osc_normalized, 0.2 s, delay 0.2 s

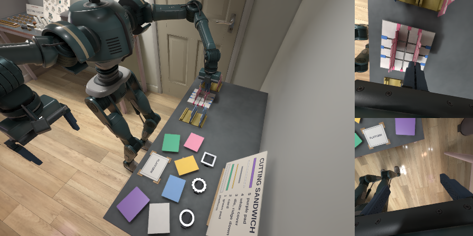R 281 -506 1131, 0 0 -100, 0 -100 0, 110. L 512 181 897, 1 0 -100, 100 0 1, 1. Base. Camera 683 -596 1513, -28 60 -75, 90 43 0

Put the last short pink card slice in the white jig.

[0.000, 0.000, 0.000, 0.000, 0.000, 0.000, -1.00, -0.001, -0.003, -0.001, 0.000, 0.000, 0.000, 1.00, 0.000, 0.000, 0.000]
